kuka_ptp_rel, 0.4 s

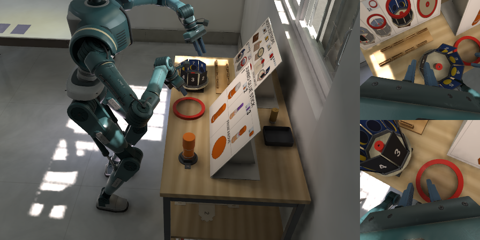R joints 55 44 -76 129 -136 76 44, 394 -78 75, 38 28 -88, 61 -79 1, 34. L joints 70 50 -71 118 -115 74 26, 483 137 159, 41 -27 -87, -64 -77 -7, 20. Torso joints 388. Base. Camera 429 -1404 1087, -2 74 -67, 100 4 2

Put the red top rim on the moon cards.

R: PTP_REL {A1 -0.68, A2 -1.02, A3 -0.82, A4 -0.27, A5 -1.53, A6 0.06, A7 0.84}
L: PTP_REL {A1 -1.87, A2 15.38, A3 4.17, A4 8.34, A5 -0.55, A6 2.50, A7 14.95}
